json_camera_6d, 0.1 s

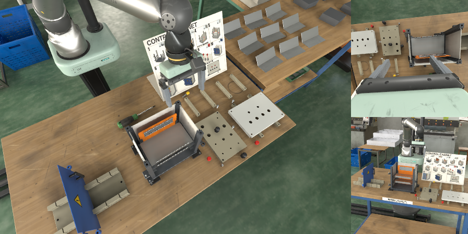R 31 -71 536, 15 67 73, -85 46 -25, 110. Base. Camera 750, 2 -47 -88
{"arm": {"position": [0.031, -0.071, 0.536], "rotation": [0.508, 0.583, -0.634, -0.849, 0.463, -0.254], "gripper": 0.110}, "base": [0.000, 0.000, 0.000]}

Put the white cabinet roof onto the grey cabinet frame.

{"arm": {"position": [0.031, -0.071, 0.537], "rotation": [0.507, 0.584, -0.634, -0.850, 0.462, -0.255], "gripper": 0.110}, "base": [0.000, 0.011, 0.000]}
